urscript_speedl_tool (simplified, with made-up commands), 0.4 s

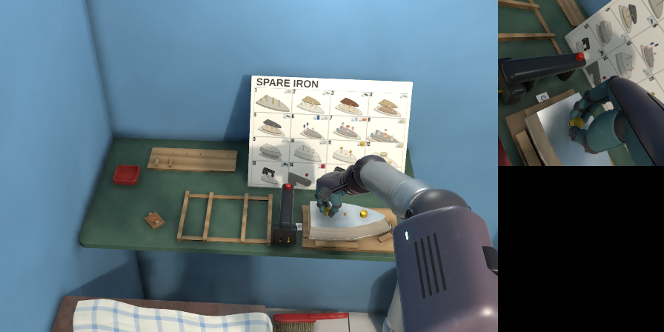R 196 1091 1039, 1 100 0, -50 1 87, 9, tips 15 34 124, 24 57 126, 6 59 125, -10 44 56, -22 42 51. Base. Camera 2014, 0 67 74, 100 0 0

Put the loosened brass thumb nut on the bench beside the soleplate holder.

speedl(in_tool([0.000, 0.000, 0.000, -0.01, 0.00, -1.83]), a=5)
rq_move(255)
set_thumb([0.000, 0.000, 0.000])
set_index([0.000, 0.000, 0.000])
set_middle([0.000, 0.000, 0.000])
set_ring([0.000, 0.000, 0.000])
set_little([0.000, 0.000, 0.000])
set_base([0.000, 0.000, 0.000])
